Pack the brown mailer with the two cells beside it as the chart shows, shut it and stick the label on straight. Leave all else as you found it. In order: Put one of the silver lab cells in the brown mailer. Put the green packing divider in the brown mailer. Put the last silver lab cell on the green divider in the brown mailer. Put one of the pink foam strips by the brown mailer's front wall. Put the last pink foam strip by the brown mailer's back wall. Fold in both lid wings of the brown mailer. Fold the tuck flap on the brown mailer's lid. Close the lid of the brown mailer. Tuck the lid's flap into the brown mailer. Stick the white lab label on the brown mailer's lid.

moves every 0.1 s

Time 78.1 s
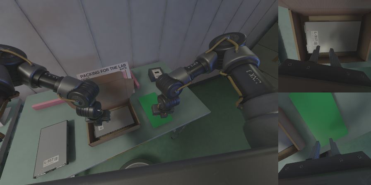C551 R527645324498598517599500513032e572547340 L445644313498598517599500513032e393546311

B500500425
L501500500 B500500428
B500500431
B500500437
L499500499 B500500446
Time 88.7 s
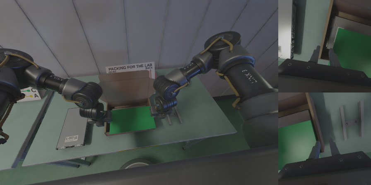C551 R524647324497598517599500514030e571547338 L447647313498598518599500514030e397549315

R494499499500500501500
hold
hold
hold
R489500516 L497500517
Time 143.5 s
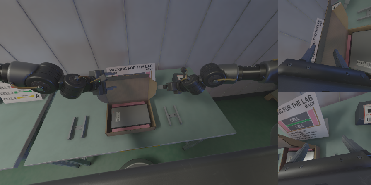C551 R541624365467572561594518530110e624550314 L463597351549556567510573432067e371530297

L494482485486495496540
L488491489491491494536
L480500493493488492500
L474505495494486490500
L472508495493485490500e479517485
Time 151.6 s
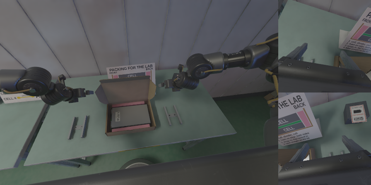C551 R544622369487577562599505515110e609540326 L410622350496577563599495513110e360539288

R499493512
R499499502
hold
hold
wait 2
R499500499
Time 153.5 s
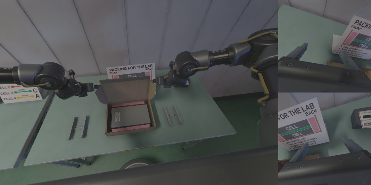C551 R531621374485574565599505516110e599541331 L420621358496574567599494513110e368540297

R488499493 L513499497
R489500495 L512500498
R490500496 L512500498
R491500495e486495505 L510500497
R491501492 L510501496
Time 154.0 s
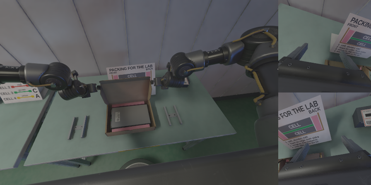C551 R528621371486574566599505516107e593540333 L424621357496574567599494513107e372539300

R492501487499500500500 L509502490498500500500e511495508
R493503482497500500500 L510503485e511495507
R494504478496500500500 L510504480497500499500e510495507
R494505476496500500500 L510505478497500499500e510495506
R494503483 L509504485497500499500
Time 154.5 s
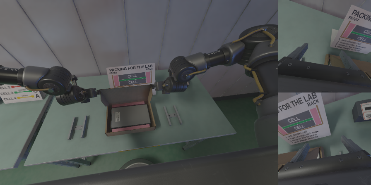C551 R529623363485576563599506516106e592539333 L426623348497576565599493513106e373538300

R493501491
R492500496
hold
hold
R495499493498503496500 L505499495497496504500
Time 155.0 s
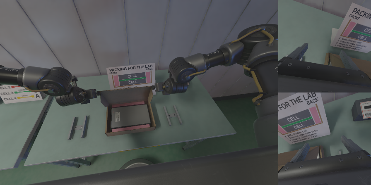C551 R529623362486577563599506515106e592539333 L426623347497577564599493513107e373538301

R498498489497506492500e449477511 L502499489495493507500
R499502483496505493500e450475509 L504502483494494506500
R498507476494503496500e467484505 L507508477493497502500
R498512469492501498500e478495503 L509513471492500500500
R496515468491499499500 L511516470492501498500
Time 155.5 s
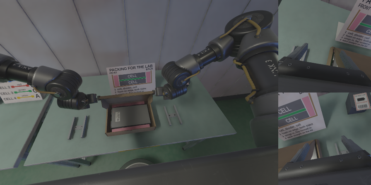C551 R532626352495582557600500510107e579532336 L426626337489582556598500519107e383534307

R492515475491497503500 L513515478492503494500
R489513483491495507500e532522495 L513513487493505491500
R490512484488495505500 L512513487490505491500
R493514480484496501500 L511514482485504495500
R494515477482496497500 L510515479482505498500
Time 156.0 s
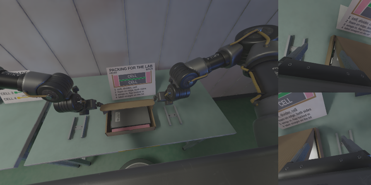C551 R532633343488591539599507515106e591540334 L428633328501592540599493514107e373541301

R495517477483495494500 L509517480482505501500
R496517480485494491500 L508517482483506504500
R496516483487494489500 L507516485485506508500
R496513488491494486500e456494511 L506513489488506511500
R495510492494495485500e450491511 L505510493491505513500
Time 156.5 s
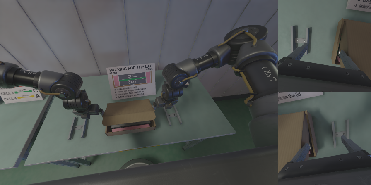C551 R534641335503598519597493524107e583541336 L428641320492598517600507504107e380542307

R495507495497497487500 L505507496493503511500
R494505497499498491500 L506505498496501509500
R493503499500499495500 L506503501498500505500
hold
R492501501499501500500
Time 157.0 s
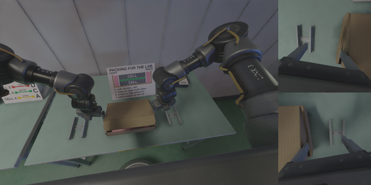C551 R534642334514597518594481527107e571540339 L428642319481597513598519501107e391542313

hold
hold
R491498503501498495500
R491495504502495489500e455488501
R490493505502494485500e440481498 L505501504
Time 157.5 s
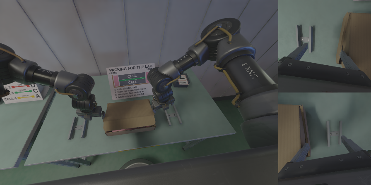C551 R534640335524595520590471532106e563538339 L428642319481597512598519501107e391542313

R489492505502494485500e438480494
R488492504502494485500e439484491 L505500504
R487493504502494485500e440491488 L504500503
R486494503503494485500e441494485 L497502501501497494500
R486494503503495487500e448495484 L490502500501495490460
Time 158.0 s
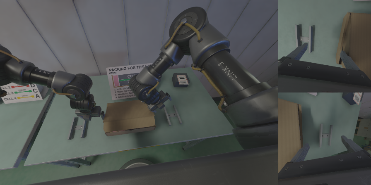C551 R533636336548583528573445541108e534530334 L427642318485598512599515502110e388542312

R487496502502497492500e465497488 L487490502500495491460
Re485497494 L489476504499497494460
L506466510497497496460e495470494
L524465514496497496460e512471503
L541472513495496496470
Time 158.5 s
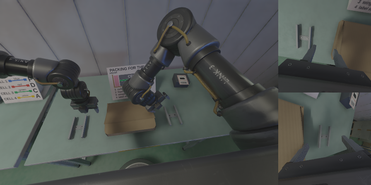C551 R531635337551580530569441541110e526530331 L430630323494599508599506508049e381533306

L550483508495496496500
L555491503495497496500
L555495500496497496500
L546500499497497497500
L534508498498498497500
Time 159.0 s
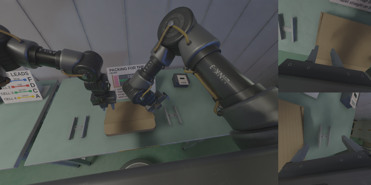C551 R531635336551581529570441541110e526529330 L455627324499600501599501514040e400531315

L518522493e517516508
L507534486
L502533486
R500501500500500501500 L501525489500500500500
R506502501499501506500 L500512494
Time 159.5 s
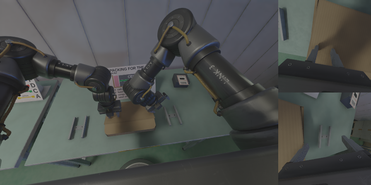C551 R531636336550581529570442541110e526530331 L459641319500600500599500514040e406542318

R511501501497502511460 L500504497
R511493494495504511460
R505486484493505508460
R495480474490507506468
R485477468487509506500
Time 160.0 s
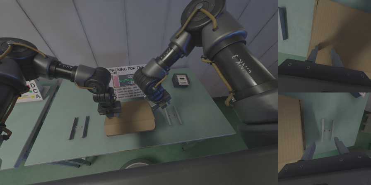C551 R532630329539591515582458540060e541523334 L459641318500600500599500514040e405543318

R477480466486510506500
R474485466486510506500
R472493466486510506500 L500501500
R470500466486510506500
R469508465485510507500
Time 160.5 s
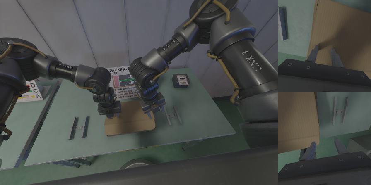C551 R519626312529595487591477533060e545520334 L459641318500600500599500514040e406543318

R470512465485509507500e500522505
R472516466486509507500
R473517466486510506500
R474518467486510506500
R475520469487510507500
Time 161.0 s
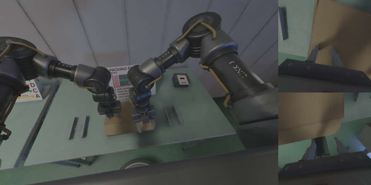C551 R505633295514591460598494521060e545534337 L459640318500600500599500514040e406542318

R480519478489508506500
R486516488491506504500
R492510495495503503500
R497504498
hold
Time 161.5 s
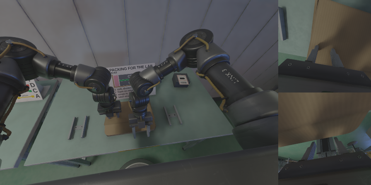C551 R500639290506587451599501514060e547545338 L459640318500600500599500514040e405542318

hold
hold
hold
R501500501
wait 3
R499502504
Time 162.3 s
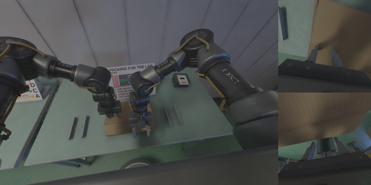C551 R500639291506587451599501514060e548545338 L459640318500600500599500514040e406542318

R499504509
R499510510
R499514508
R499518509
R498518513501500500500
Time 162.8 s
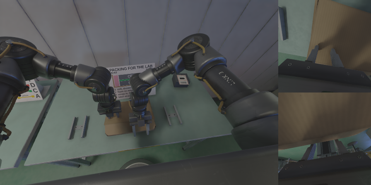C551 R500645295506586450599501514060e547549338 L459640318500600500599500514040e405542318

R498517517506500501500
R497513520512500502500
R497507521517500502500e493487500
R497501522520500502500
R497495520522500503500
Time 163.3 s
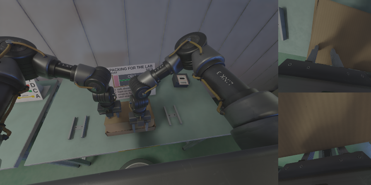C551 R498650303503596471599501514060e544547338 L459640319500600500599500514040e406542318

R498492518522500503500
R498492515521499503500 L500503499
R499495512520499502500 L500503499
R499498507513500502500
R499499505506500501500
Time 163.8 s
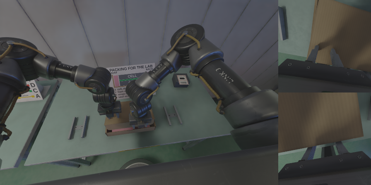C551 R498647307499600499599501514060e539541337 L459641318500600500599500514040e406543318

hold
hold
hold
hold
R501508502509500501500 L501507499
R501516501516500502500 L501513497
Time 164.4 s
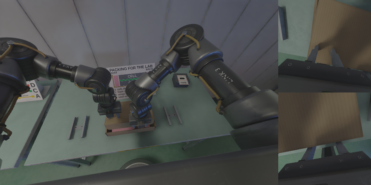C551 R498648307499600503599500514060e536542336 L459641318500600500599500514041e406543318

R500518499513499502500 L501517496
R499516499e489518498 L500516496
R500510501e502517501 L500512497
R501504500501500500500e504513502 L500507499
R502500495 L500504500
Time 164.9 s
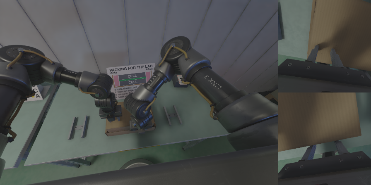C551 R498654305498599513599501514060e532550335 L459648316500600500599500514040e406549318

R503496490501500500480 L500503500
R512490489 L500507499
R523481495 L500511498
R533472504500500501500 L500516498
R538469513500502503500 L500518498
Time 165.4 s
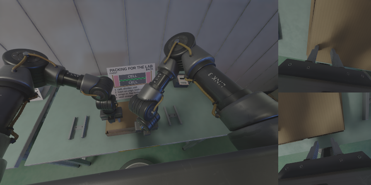C551 R506648303497599514599501514040e536545336 L460652315500600500599500514040e407552319

R539475524501505507500 L500517497
R538485533501509511500 L500515497
R538494539502510513500 L501510496
R538498541502510513500e613511484 L501506496
R538500541502511513500e609514470
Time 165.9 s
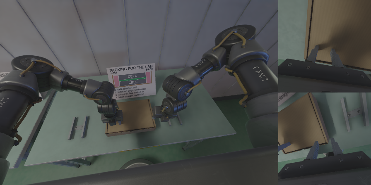C551 R525640319482597518598518501040e583542336 L460657314500600501599500514040e408557318

R538500541502511514500e602516461 L501501497
R538500540502511514500 L501493498e501491501
R539499541503510514500 L500484501e498483501
R541498540503510514500 L495477508
R542498539503510514500 L490477515
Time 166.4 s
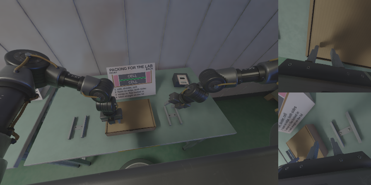C551 R545639340463589526590541484040e625549313 L459651315500600500599500514040e407551318

R541495539503511514500 L486476526
R541495538502511513500 L483475533
R541493538502511513500e523501469 L481473535
R542493537502510514500 L481473534
R543492536503510514500 L483478528
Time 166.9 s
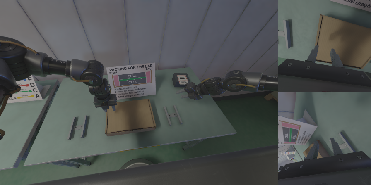C551 R566636359449578537573562471040e641552295 L451638330501600500599499514040e399540316

R543491536503511514500 L486485520
R543490537502511514500 L492492510
R540491537502510513500 L497497504
R532494533502509511500 L499500501
R522497527502507508500
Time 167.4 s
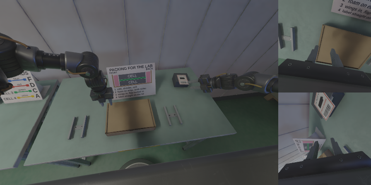C551 R587632378440564549551577462040e643555290 L447634336500600500599500514040e397537314

R511499516501504504500
hold
hold
hold
hold
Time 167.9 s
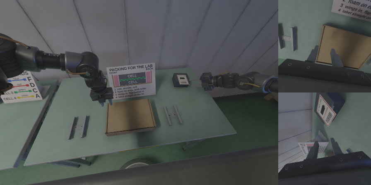C551 R589632382440561552547579461040e643556292 L447634336500600500599500514040e397537315

R500507504502504505500
R500514509503508510500
R500519510503511513500
R500518510504511513500
R500518509504511513500
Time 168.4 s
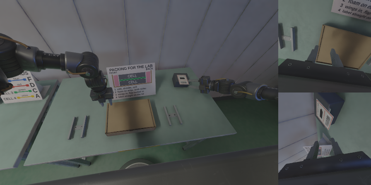C551 R589638385439549562529587460040e641564292 L447634336500600500599500514040e397537314

R501517509504511513500e490526505
R500518510504511513500
R501518513504511512500
R501519522503509509500
R501517531502506506500
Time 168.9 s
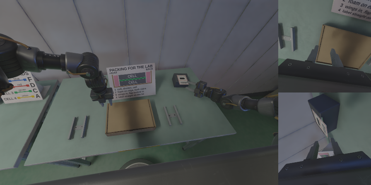C551 R590648392442533575504592462040e634579296 L447635336500600500599500514040e397537315

R500512528501503503500
R500506518
hold
R500500501
hold
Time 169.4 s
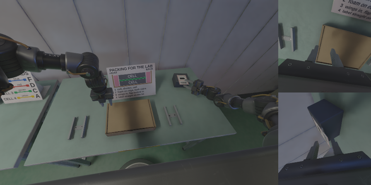C551 R590651400443531577500593463040e627586300 L447635336500600500599500514040e397537314

R500500500501500500460
hold
R499500500500500500500
hold
hold
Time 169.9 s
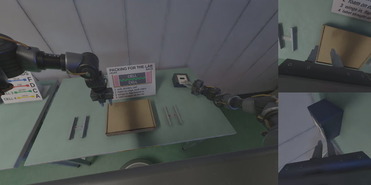C551 R590651400443530577500593463009e627586300 L447635336500600500599500514040e397537314

hold
R500499499
R500492498
R500483494
R500474485
